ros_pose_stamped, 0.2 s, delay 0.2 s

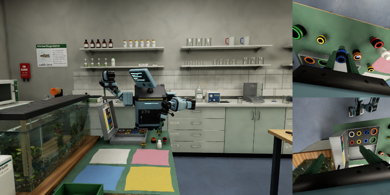R 319 -399 386, 0 0 -100, 0 100 0, 110. L 540 63 114, -2 -26 -97, 99 -10 1, 30. Base. Camera 2184 -128 579, -99 4 -12, 4 100 -1
right_pose: {position: {x: 0.3192, y: -0.3994, z: 0.3860}, orientation: {x: 0.000, y: -1.000, z: 0.000, w: 0.000}}
right_gripper: {position: 0.1100}
left_pose: {position: {x: 0.5396, y: 0.0628, z: 0.1145}, orientation: {x: 0.736, y: 0.664, z: -0.095, w: 0.092}}
left_gripper: {position: 0.0304}
base: {forward: 0.0000, left: 0.0000, turn_left: 0.000}

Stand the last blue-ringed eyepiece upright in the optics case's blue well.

right_pose: {position: {x: 0.3194, y: -0.3997, z: 0.3853}, orientation: {x: 0.000, y: -1.000, z: 0.000, w: 0.000}}
left_pose: {position: {x: 0.5091, y: -0.0043, z: 0.1178}, orientation: {x: 0.736, y: 0.664, z: -0.096, w: 0.091}}
left_gripper: {position: 0.0226}
